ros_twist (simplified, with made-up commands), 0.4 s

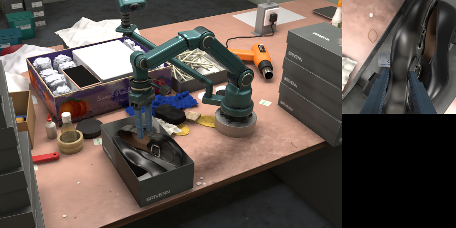R 255 -249 95, 15 10 -98, 95 -28 11, 34. Camera 1236 119 850, -80 -23 -55, -28 96 1

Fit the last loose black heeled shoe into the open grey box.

twist: {linear: {x: -0.009, y: -0.003, z: -0.045}, angular: {x: 0.00, y: 0.00, z: 0.00}}
gripper: {position: 0.001}
